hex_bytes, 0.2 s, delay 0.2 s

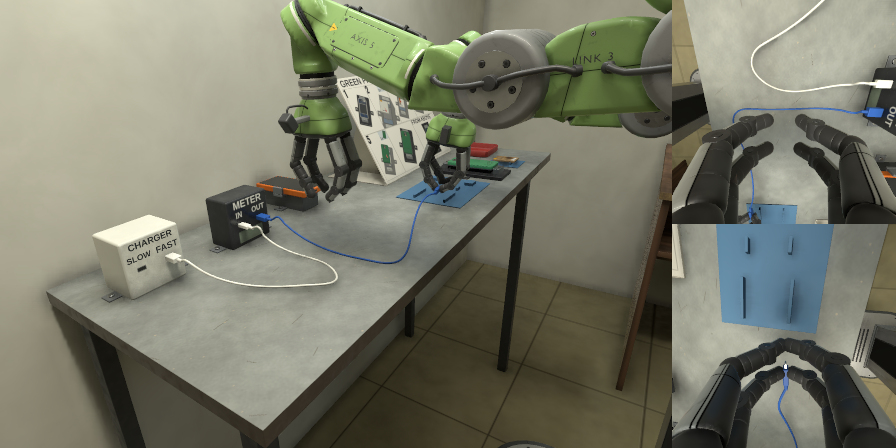R 210 281 884, -11 98 16, 85 18 -49, 0, tips 18 -3 145, 18 6 146, -18 10 146, -18 -6 146. L -27 219 688, 2 100 0, -81 2 59, 23, tips 19 20 147, 18 -20 147, -18 -20 146, -18 20 146. Base. Camera 343, -2 38 92, 100 5 0

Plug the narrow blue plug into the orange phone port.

741675838B6F83E8A7FF08007598738008E78C08008DA8B48007328B45AF91779E897753804D07800800800800800800800800800800800800800800800
